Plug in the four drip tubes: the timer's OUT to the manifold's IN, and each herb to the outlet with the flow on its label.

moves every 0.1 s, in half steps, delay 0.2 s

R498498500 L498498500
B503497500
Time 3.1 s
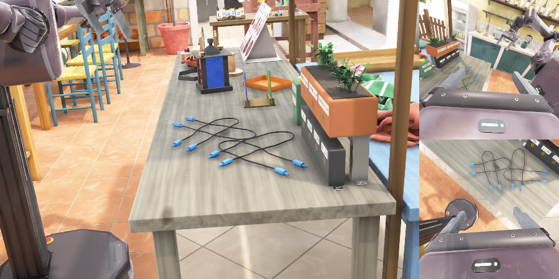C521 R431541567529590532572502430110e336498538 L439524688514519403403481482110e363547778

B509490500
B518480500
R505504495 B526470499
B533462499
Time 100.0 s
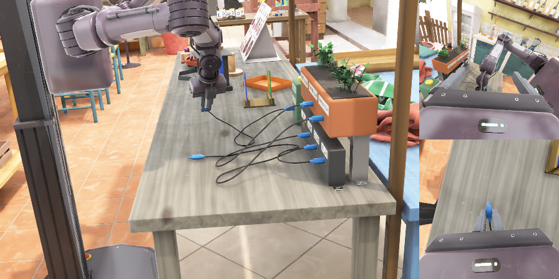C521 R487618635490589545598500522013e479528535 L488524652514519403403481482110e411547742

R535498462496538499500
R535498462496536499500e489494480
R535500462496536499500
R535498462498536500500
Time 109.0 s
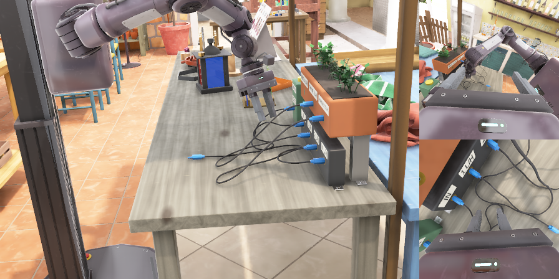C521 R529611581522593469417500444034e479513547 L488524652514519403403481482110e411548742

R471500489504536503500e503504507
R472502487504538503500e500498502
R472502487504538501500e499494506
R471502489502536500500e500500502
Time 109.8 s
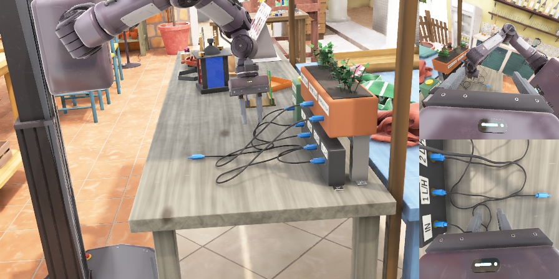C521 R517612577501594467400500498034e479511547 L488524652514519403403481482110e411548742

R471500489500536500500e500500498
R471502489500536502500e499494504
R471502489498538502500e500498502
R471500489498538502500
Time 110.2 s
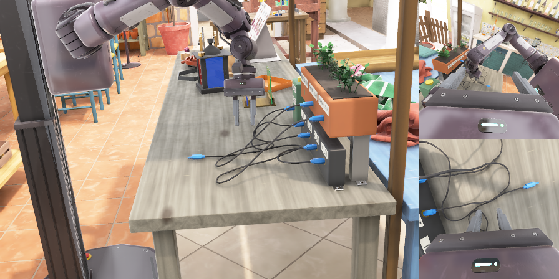C521 R511613575492594468403500526034e478510546 L488524652514519403403481482110e411547742

R471500489498536502500e501506494
R472502487496536501500e498496500
R472502487495538503500e498498500
R471500489497536504500
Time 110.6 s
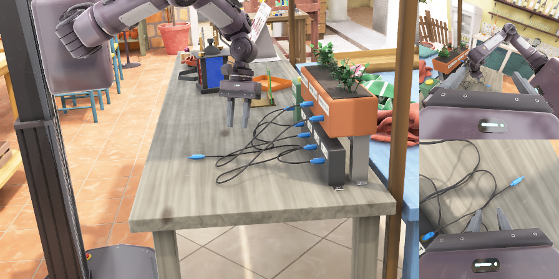C521 R506613572482594470415500552034e477510544 L488524652514519403403481482110e411548742

R471500489497536504500
R471502489495536505500
R471504489495536505500e501502496
R471504489497538506500e497496493
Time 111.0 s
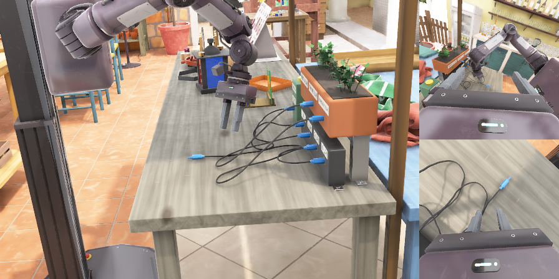C521 R500614570471592474433500574034e477512540 L488524652514519403403481482110e411548742

R471502489497538506500
R471504489497536508500
R471504491497536508500
R473506491499536508500
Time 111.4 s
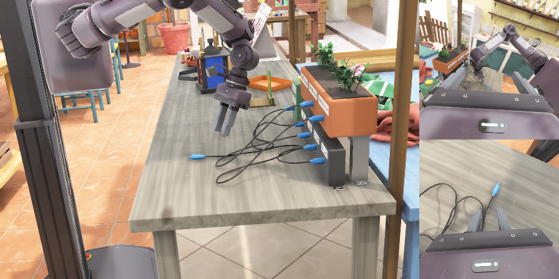C521 R495615568462590480453500588034e476511537 L488524652514519403403481482110e411548742

R471508489499536508500
R473508491499534508500
R477508494499530506500
R481514495499522506500
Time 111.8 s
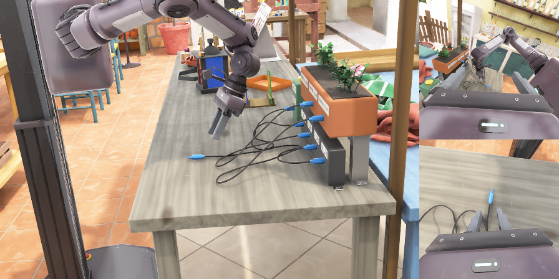C521 R488616566451587491483500598034e474517528 L488524652514519403403481482110e411548742

R482518497499516504500
R488514498500510502500
hold
hold
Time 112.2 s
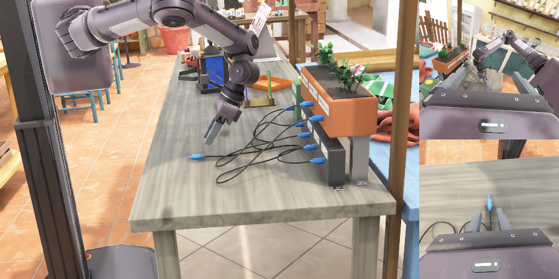C521 R484620565447585499499500600034e473521524 L488524652514519403403481482110e411548742

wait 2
R492510501
R484520501
R478528500e502510498
R478530498e502510498
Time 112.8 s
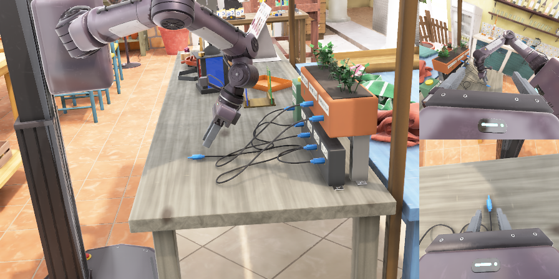C521 R484621565447585499499500600034e473521524 L488524652514519403403481482110e411548742

R480528499
R482522501500502500500
R486518500
R490514498
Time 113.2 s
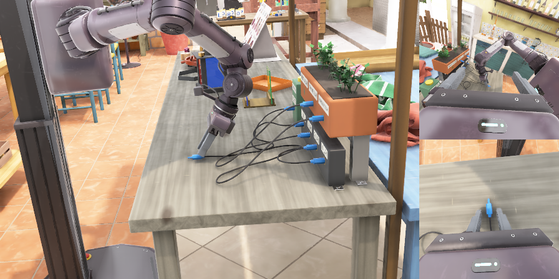C521 R479628565447585499499500600034e473524522 L488524652514519403403481482110e411548742

hold
R496500499
hold
hold
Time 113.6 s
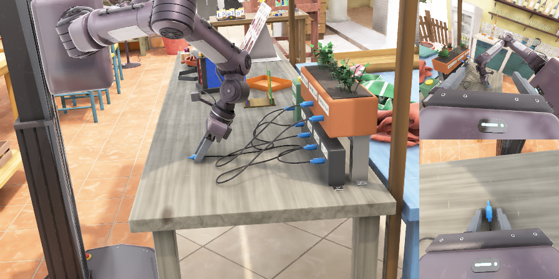C521 R478631565447585500500500600034e473526522 L488524652514519403403481482110e411548742

R498500500
hold
hold
hold
R498498500500500500466
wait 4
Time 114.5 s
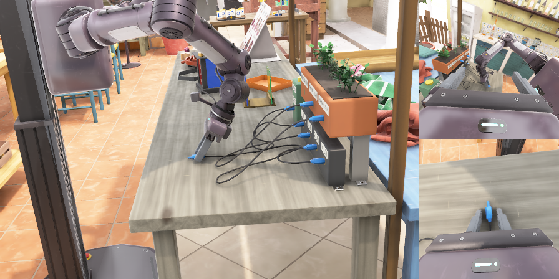C521 R477631565447585500500500600029e473526522 L488524652514519403403481482110e411548742

hold
hold
hold
R498480500500494498500
R498462500501488496500
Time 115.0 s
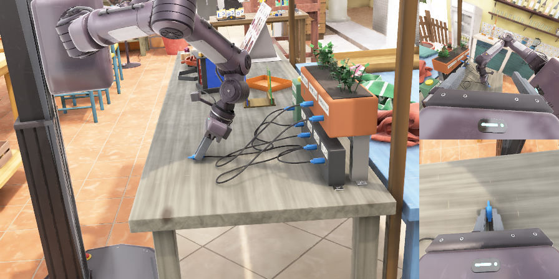C521 R477631565447585500500500600013e473526522 L488524652514519403403481482110e411548742

R498460500501480494500
R498464500501470494500
R500466500501466492500e504466523
R502466502501464492500
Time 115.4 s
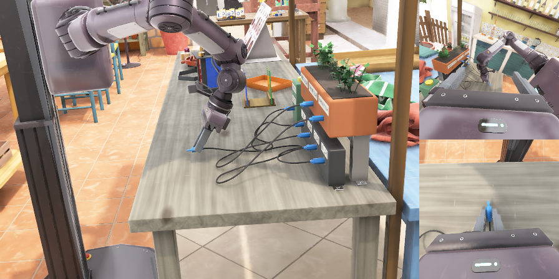C521 R477624565450587494488500599013e472522522 L488524652514519403403481482110e411548742

R504466503503464492500
R508466501503464492500
R510468502503464492500
R513470504503464492500
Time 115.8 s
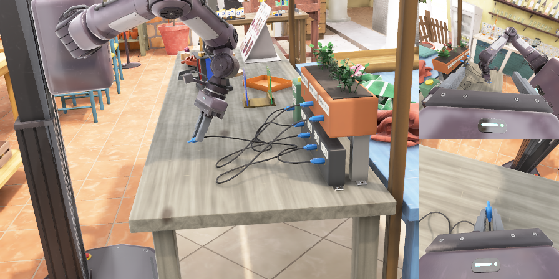C521 R479616566459590483461500592013e472515525 L488524652514519403403481482110e411548742

R517472505503464494500
R519474507503464494500
R521476508505464495500e498474522
R525480506505464495500e497474520
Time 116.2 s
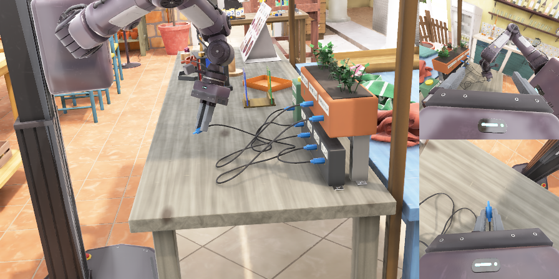C521 R483609567470592475435500576013e471508529 L488524652514519403403481482110e411548742

R527484509505464495500e500480522
R527486509505464497500
R529488509505464497500
R529490509505464497500
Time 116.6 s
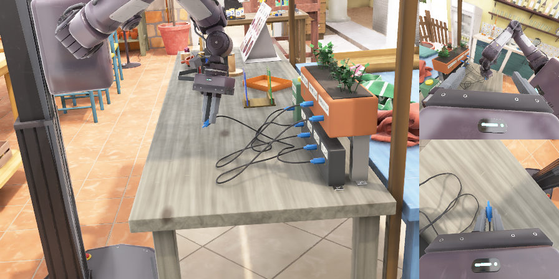C521 R489606569481594471416500555013e470503533 L488524652514519403403481482110e411548742

R529490509502462498500
R529490509502462498500
R529490509502464498500
R529490507502464498500
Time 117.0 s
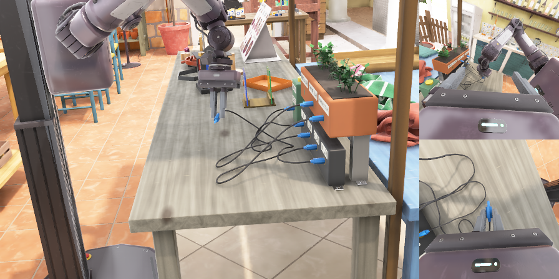C521 R496604572491595469404500529013e471501537 L488524652514519403403481482110e411548742

R529492507502464498500e499486520
R529492509500464498500
R529490509500462500500
R529490509500462500500
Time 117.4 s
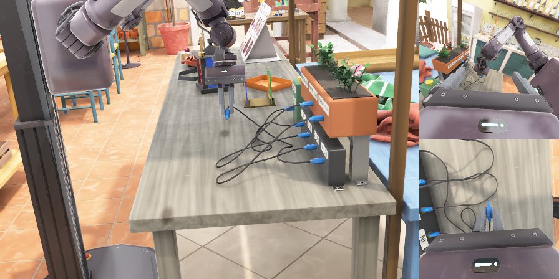C521 R503602574500595469400501501013e470498540 L488524652514519403403481482110e411548742

R531492509500464500500
R529492507498464500500
R529490507498464498500
R529490509498464498500
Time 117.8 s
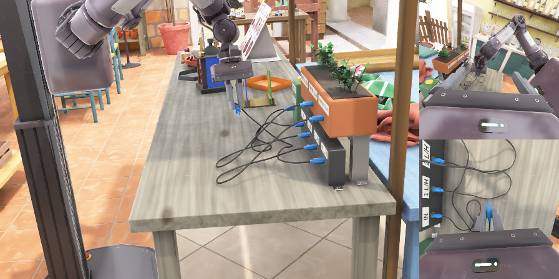C521 R510600576508595470404500473013e470496543 L488524652514519403403481482110e411548742

R529490509496464497500
R529490509496464497500
R529490509496462497500e504506501
R529490507497462495500e504508499
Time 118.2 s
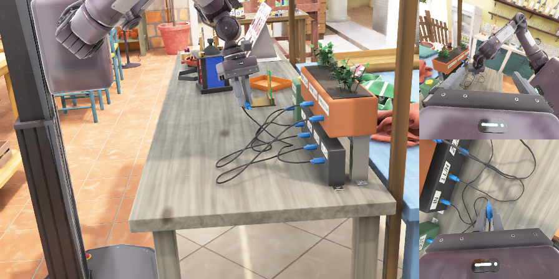C521 R517598578518594471415500447013e469495545 L488524652514519403403481482110e411548742

R529492507497464495500e504506499
R529492507495464495500e508514491
R529492509495464493500e506514489
R529492507497464493500e504514487
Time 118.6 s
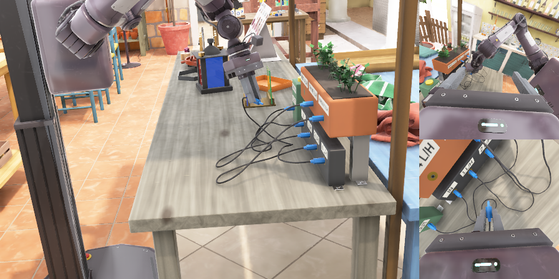C521 R524596580529592475434500425013e470496543 L488524652514519403403481482110e411547742

R529492507497464493500e503518480
R530492505497464493500e504524474
R530492505497464491500e508532469
R530494505497464491500e509538463
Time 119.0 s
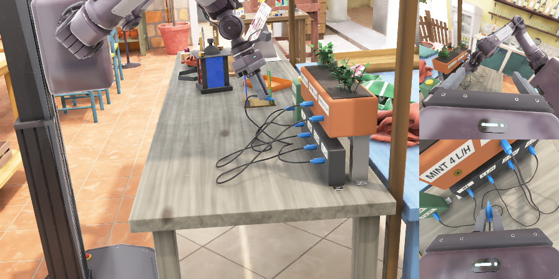C521 R531595582539590481457500410013e470500538 L488524652514519403403481482110e411548742

R530496503497464491500e505542460
R532496502497466491500e501544458
R528496501499468492500e498538463
R526496501499472492500e495524471
